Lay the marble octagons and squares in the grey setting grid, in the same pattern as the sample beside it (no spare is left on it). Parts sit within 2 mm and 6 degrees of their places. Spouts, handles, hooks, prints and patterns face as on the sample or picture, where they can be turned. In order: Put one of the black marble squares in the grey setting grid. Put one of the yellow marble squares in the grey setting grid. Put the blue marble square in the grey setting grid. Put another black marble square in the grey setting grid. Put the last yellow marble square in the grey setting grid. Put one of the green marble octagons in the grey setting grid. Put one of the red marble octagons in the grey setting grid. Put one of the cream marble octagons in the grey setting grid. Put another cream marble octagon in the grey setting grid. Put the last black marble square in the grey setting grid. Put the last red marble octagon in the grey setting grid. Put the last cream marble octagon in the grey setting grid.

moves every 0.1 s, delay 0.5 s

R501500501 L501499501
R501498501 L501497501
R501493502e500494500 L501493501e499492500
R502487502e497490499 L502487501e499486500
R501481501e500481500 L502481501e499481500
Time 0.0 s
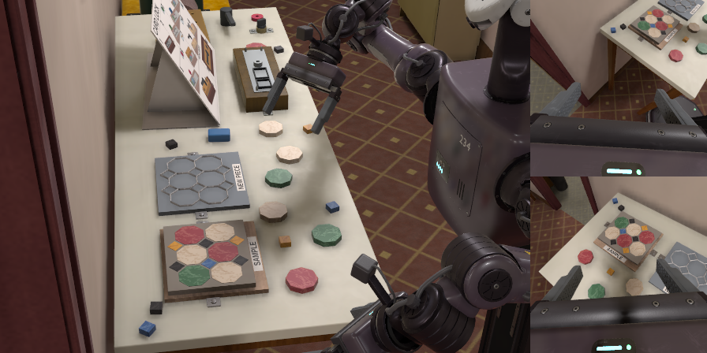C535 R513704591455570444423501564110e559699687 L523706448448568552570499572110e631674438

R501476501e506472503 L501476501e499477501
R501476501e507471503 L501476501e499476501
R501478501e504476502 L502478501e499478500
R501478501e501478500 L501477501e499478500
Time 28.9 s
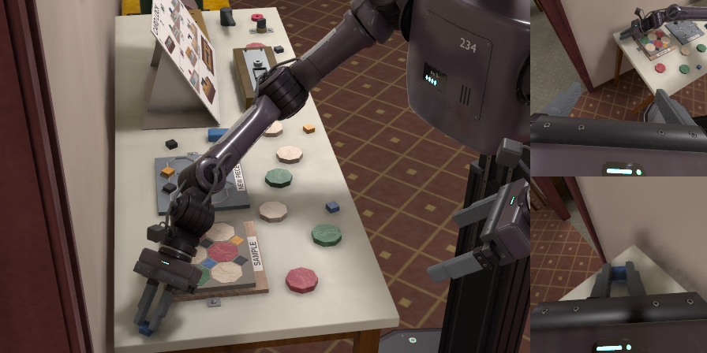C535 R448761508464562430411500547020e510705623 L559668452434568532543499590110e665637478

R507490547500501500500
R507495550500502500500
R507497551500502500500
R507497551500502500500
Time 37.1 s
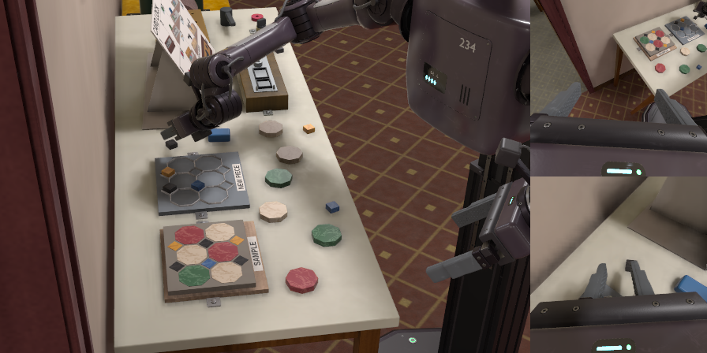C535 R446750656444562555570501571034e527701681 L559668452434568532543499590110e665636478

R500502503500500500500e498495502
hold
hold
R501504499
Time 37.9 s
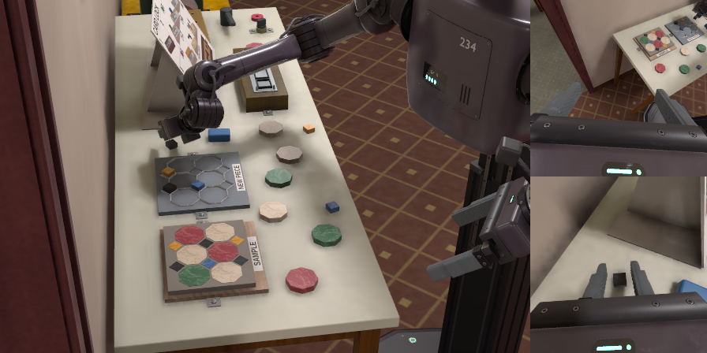C535 R444755665455562565582500557034e529702680 L559668452434568532543499590110e665636478

R501504501
hold
R501500500
R501499500500500500465
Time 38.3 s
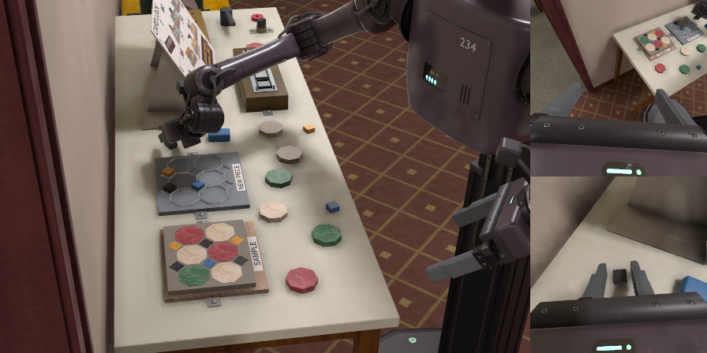C535 R444759665455561565582500558034e527700681 L559668452434568532543499590110e665636478

hold
hold
hold
hold
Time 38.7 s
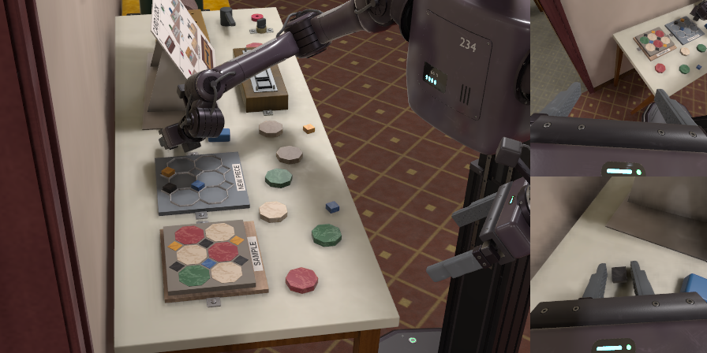C535 R444761665455561565582500557034e526699681 L559668452434568532543499590110e665636478

hold
hold
hold
R501493501
R502486499500499500500
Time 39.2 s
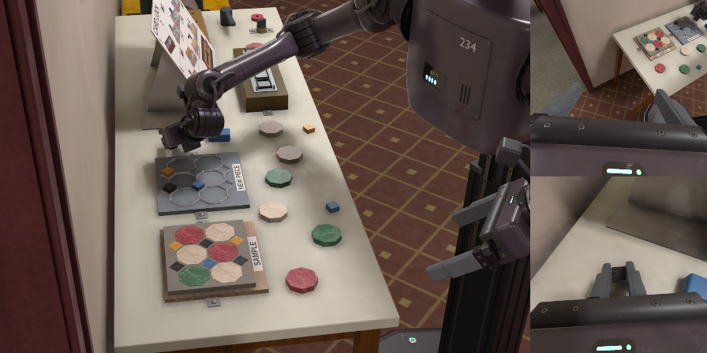C535 R444761665455561565582500557020e526699681 L559668452434568532543499590110e665636478

R505479492500496500500
R510475483500493500500e516518495
R516481473500491500500e520519496
R521490464500489500500e516514497
R522496460500488501500e509509497
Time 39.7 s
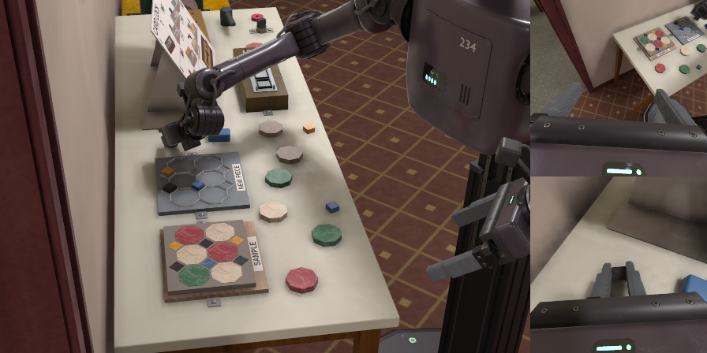C535 R444758665454562564581500558020e528701681 L559668452434568532543499590110e665636478

R522500459500488500500e504507496
R520502462500489500500e501506494
R518505468500491500500
R512508479
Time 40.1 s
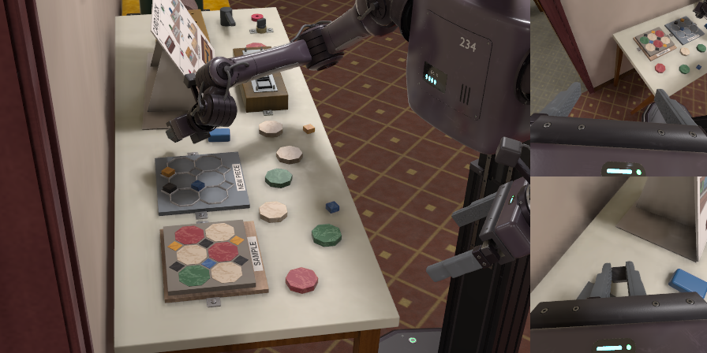C535 R450750653446562557573500569020e536708680 L559668452434568532543499590110e665636478

R506509490
R502506497
hold
hold
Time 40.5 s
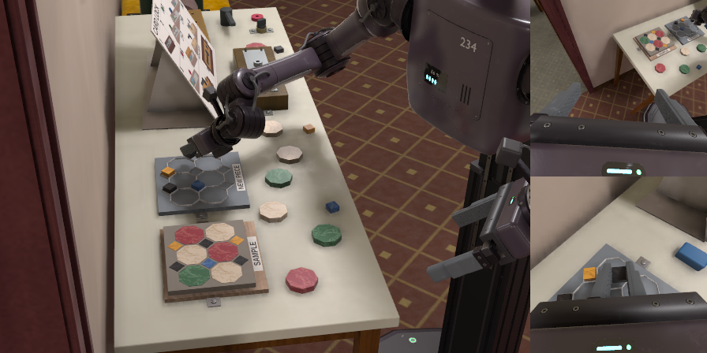C535 R459751636437561548560500580020e537711678 L559668452434568532543499590110e665636478

hold
hold
R501504501
R500507501
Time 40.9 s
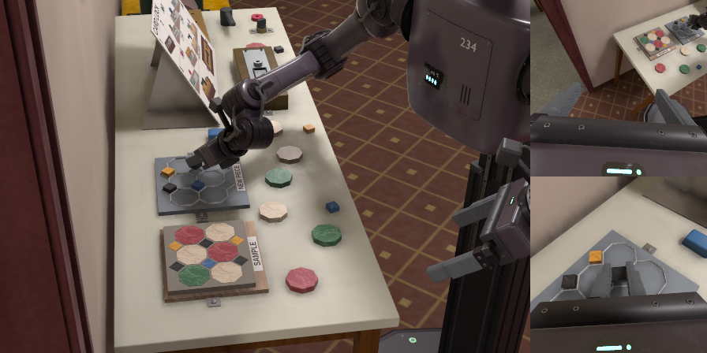C535 R460754633437561547560500580020e535711677 L559668452434568532543499590110e665636478

R500508501
R501507501
R501505502
R501503501
R500501501
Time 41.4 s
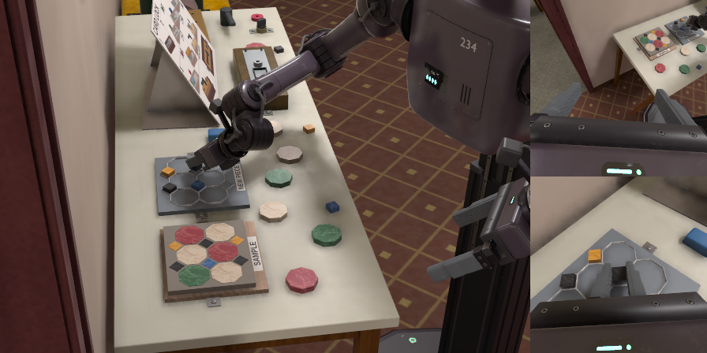C535 R460756633437561547560500580020e534709677 L559668452434568532543499590110e665636478

hold
R501500501
hold
hold
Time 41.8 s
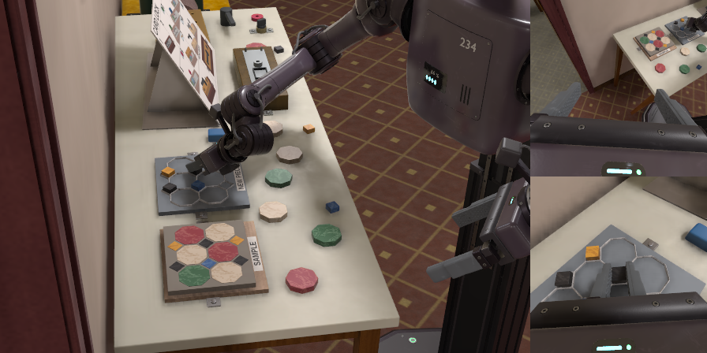C535 R460758633437561547560500580020e532708678 L559668452434568532543499590110e665636478

hold
R501500501499500500510
R501500501499500500509
R500500501
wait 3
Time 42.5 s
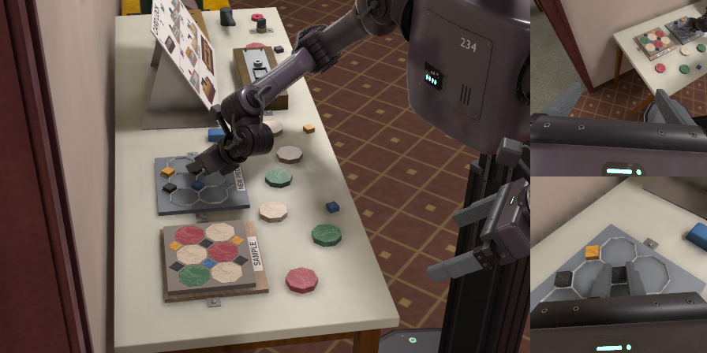C535 R460758633437562547560500580020e532707678 L559668452434568532543499590110e665636478

hold
hold
R501491501
R502485501
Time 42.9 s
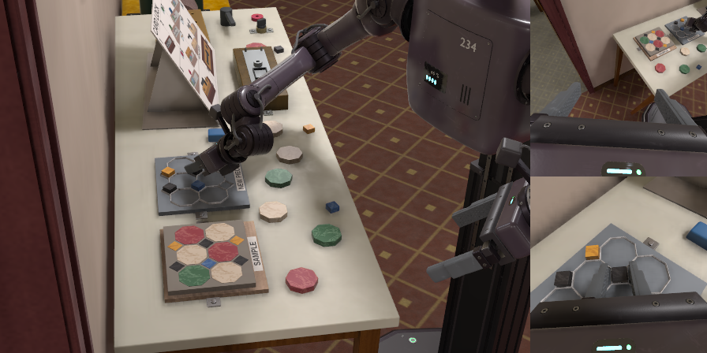C535 R460759633437562547560500580029e532707678 L559668452434568532543499590110e665636478

R502489502e508503502
Re500492509
R500499501e497487511
Re497487511
Re497488510
Re497489508
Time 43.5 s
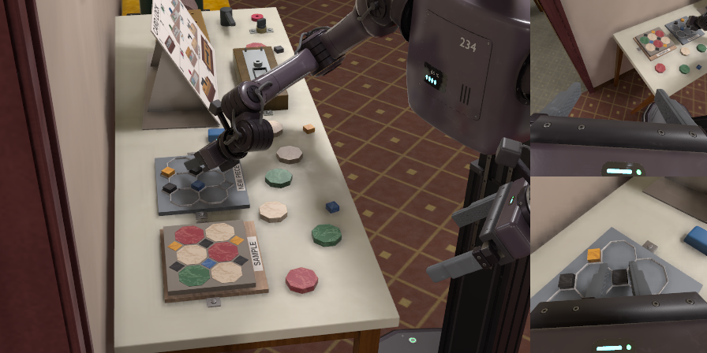C535 R461755633437562547560501580029e535709678 L559668452434568532543499590110e665636478

Re496489507
Re496489506
Re495490505
Re495491504
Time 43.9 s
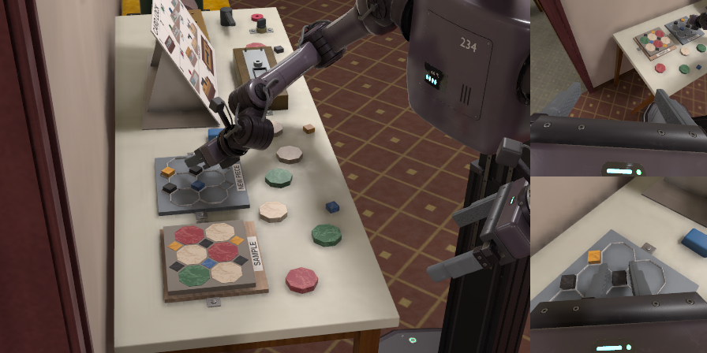C535 R460754633437562547560500580029e535704683 L559668452434568532543499590110e665636478

R501499501500500500500e494492502
Re493492501
Re493493500
R500500501e492494499
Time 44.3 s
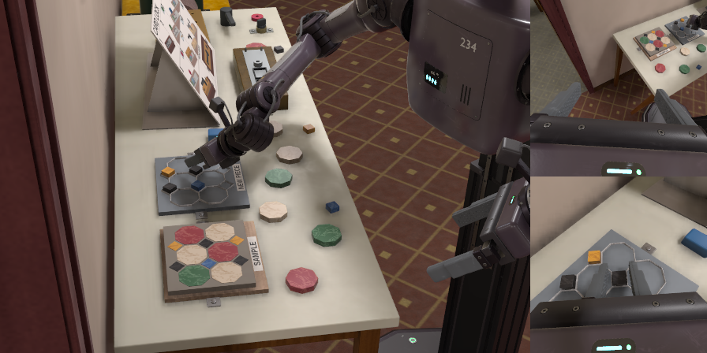C535 R461754633437562547560500580029e533699686 L559668452434568532543499590110e665636478

Re492495498
Re492495497
Re491496496
R508495507500501500505
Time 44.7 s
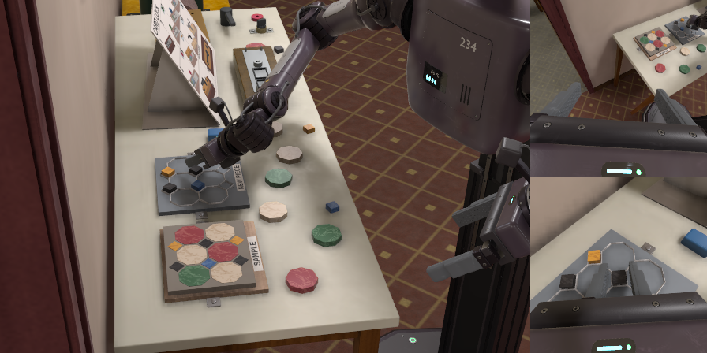C535 R461754633437562547560500580029e530696687 L559668452434568532543499590110e665636478

R523487518500503500500e500480512
R535485527499505500500
R541490532499507500500
R544495533500508500500
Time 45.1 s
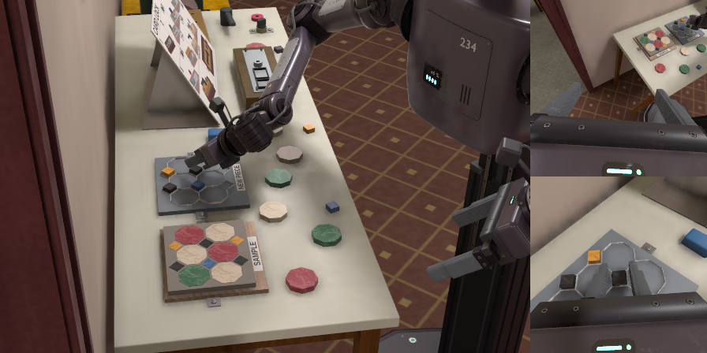C535 R461754633437562547560500580029e527693686 L559668452434568532543499590110e665636478

R544497534500509499500
R544498534500510499500
R544499534500509500500
R544500534500509500500
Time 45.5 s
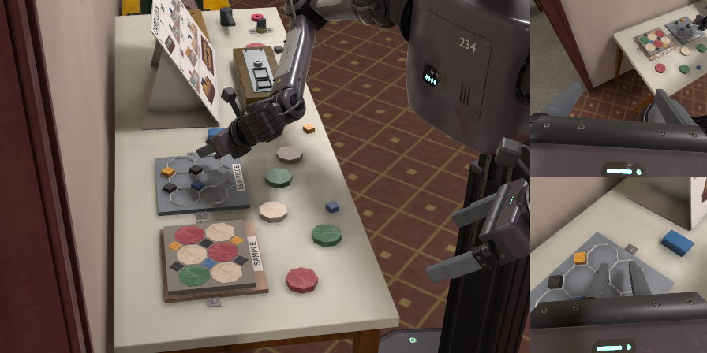C535 R472750641440562550564501577034e528681693 L559668452434568532543499590110e665636478

R545502534500510500500
R545503534500509499500
R544503534499509499500
R543505533499508500500
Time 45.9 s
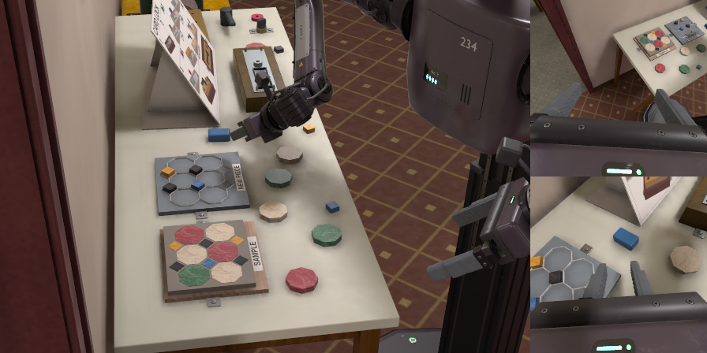C535 R491749656447563557573500568034e525664696 L559668452434568532543499590110e665636478

R541507531500506500500
R532510524500504499500
R519514514
R509512506500501500500
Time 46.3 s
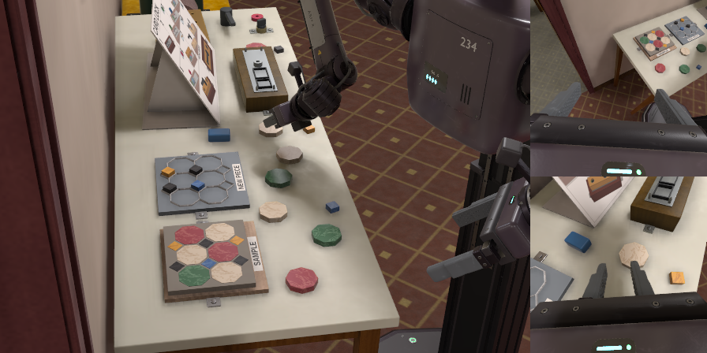C535 R511749671456564563582500558034e521654693 L559668452434568532543499590110e665636478

hold
R501501500
hold
hold
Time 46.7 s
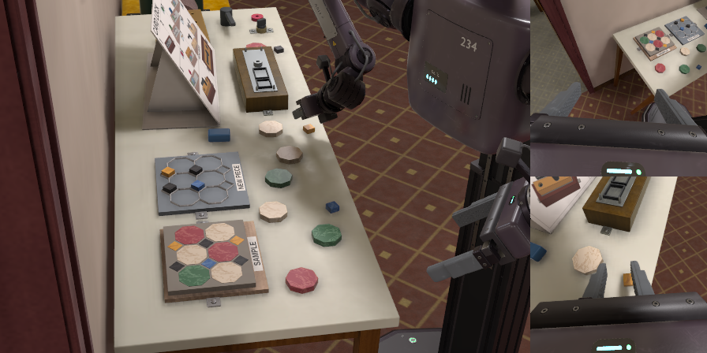C535 R526753683461564566586500551034e520652692 L559668452434568532543499590110e665636478

R502505501
R502510501
R501511501
R500510500
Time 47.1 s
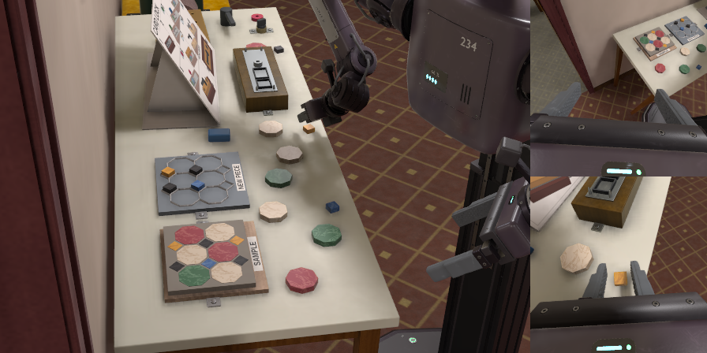C535 R527755683461564566586500551034e521653693 L559668452434568532543499590110e665636478

R500507500
R501505500
hold
hold
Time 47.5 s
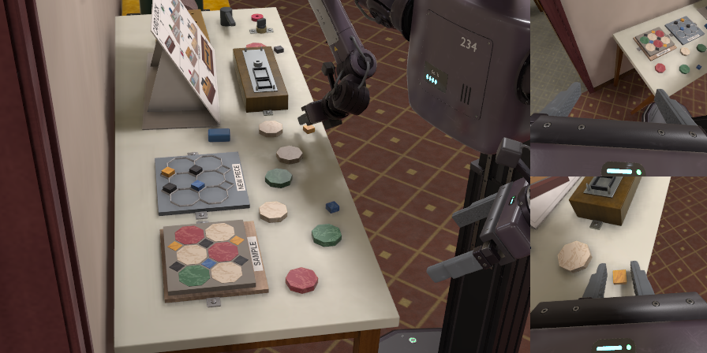C535 R528758683461564566586500551034e522656694 L559668452434568532543499590110e665636478

R501500501500500500465
hold
hold
hold
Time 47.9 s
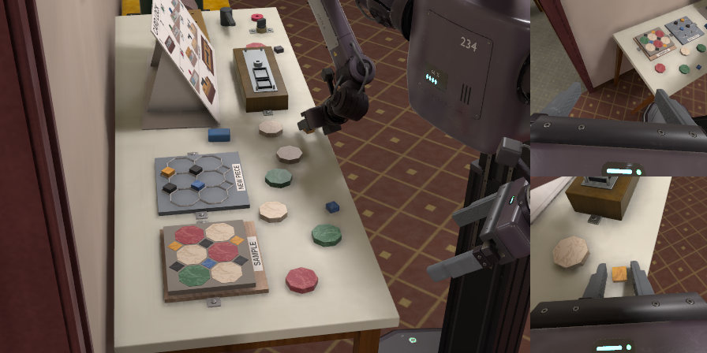C535 R527761683461564566586500550034e524658695 L559668452434568532543499590110e665636478

hold
hold
hold
hold
R501491501
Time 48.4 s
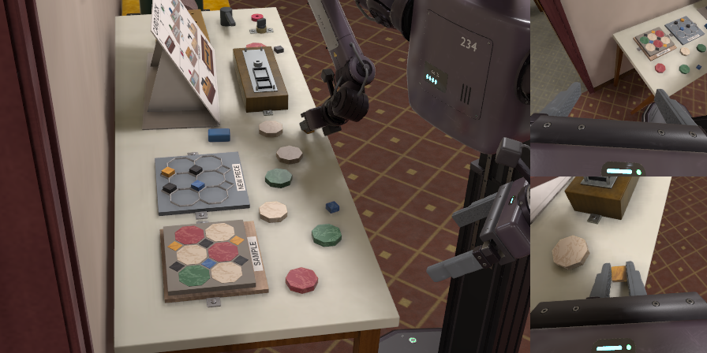C535 R527761683461564566586500550021e524658695 L559668452434568532543499590110e665636478

R499482499500499500500
R489476490500497500500
R478474480500495500500
R469481471500493500500
R463491466500491501500
R461496464500490501500
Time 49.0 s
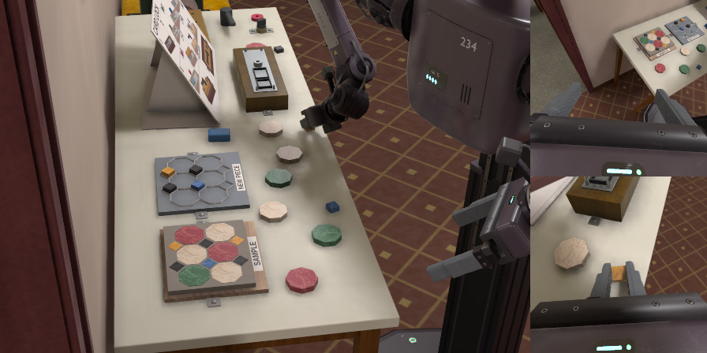C535 R527757683461564566586500551020e521655693 L559668452434568532543499590110e665636478

R460498464500490500500
R460499464500490500500
R460500463500489501500
R460501463500489501500
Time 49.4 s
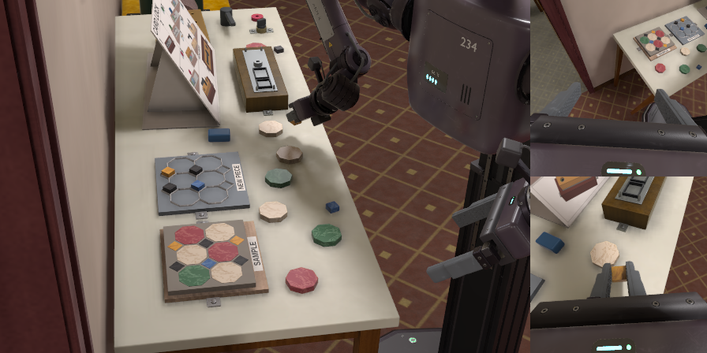C535 R514749670455565561580500560020e521653693 L559668452434568532543499590110e665636478

R461503464499490500500
R463505465499491500500
R466507468499493500500
R477510478
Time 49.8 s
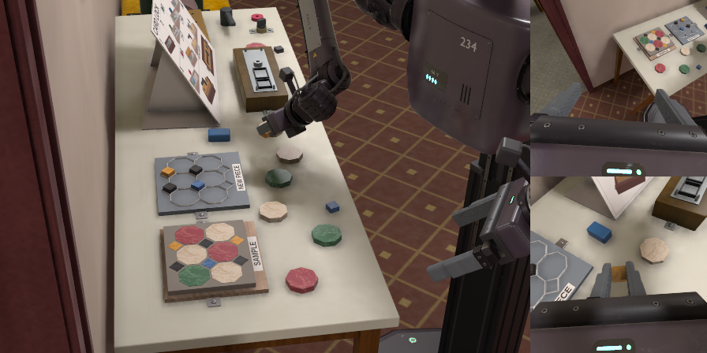C535 R496749654445564554570500571020e525664696 L559668452434568532543499590110e665636478

R489511489
R496507496500499501500
hold
hold
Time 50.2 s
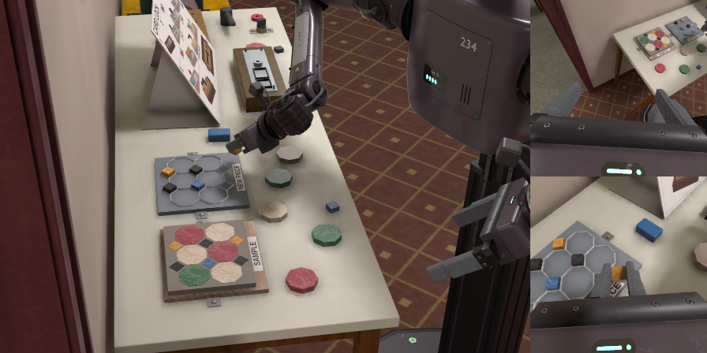C535 R479751638439564547561500580020e528682693 L559668452434568532543499590110e665636478

hold
hold
hold
R501501501
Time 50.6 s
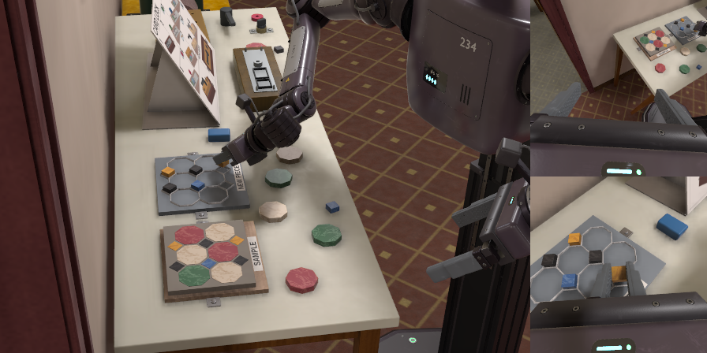C535 R476754635438564546559500580020e528686691 L559668452434568532543499590110e665636478

R501501502
hold
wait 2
R500503501
R500507500
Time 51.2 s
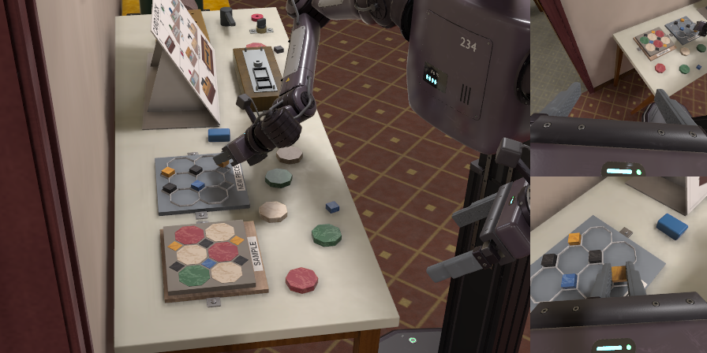C535 R476755635438564546560500580020e528686691 L559668452434568532543499590110e665636478

R501508500
R500507500
R501505501
R501503501
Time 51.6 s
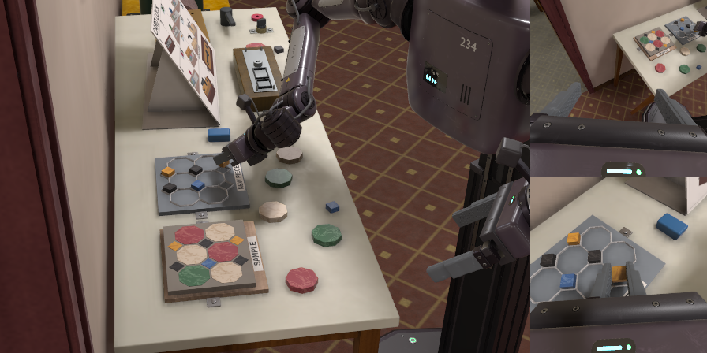C535 R476755635438564546560500580020e528686691 L559668452434568532543499590110e665636478

hold
hold
R500500501500500500510
R500500501500500500509
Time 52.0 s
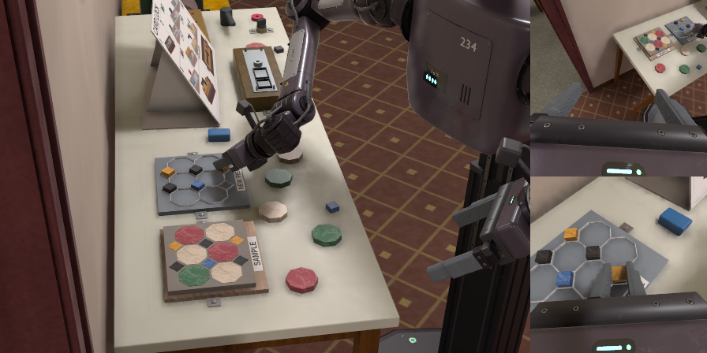C535 R476758635438564546560500580020e528687690 L559668452434568532543499590110e665636478

hold
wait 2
R501500501
hold
hold
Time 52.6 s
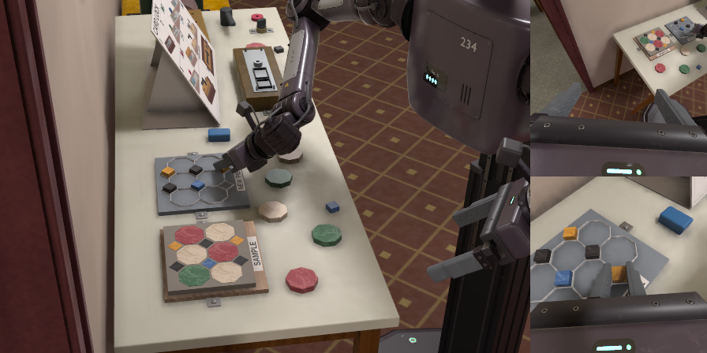C535 R476759635438564546560500580026e528687690 L559668452434568532543499590110e665636478

R500491501
R500483502500498500540
R497482507499493499540
R494484511499487499540
R493491512500485500540
